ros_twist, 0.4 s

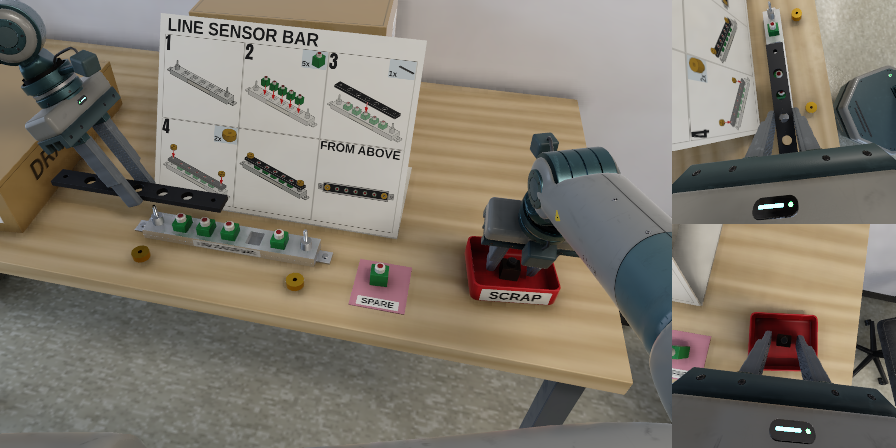R 535 -713 31, 41 -7 -91, -18 -98 0, 46. L 635 -156 83, -9 -41 -91, -98 22 0, 31. Camera 11 -455 604, 73 0 -69, 0 -100 1

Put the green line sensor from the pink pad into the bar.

right_twist: {linear: {x: 0.000, y: 0.000, z: 0.023}, angular: {x: 0.00, y: 0.00, z: 0.00}}
right_gripper: {position: 0.046}
left_twist: {linear: {x: 0.000, y: 0.000, z: 0.000}, angular: {x: 0.00, y: 0.00, z: 0.00}}
left_gripper: {position: 0.000}
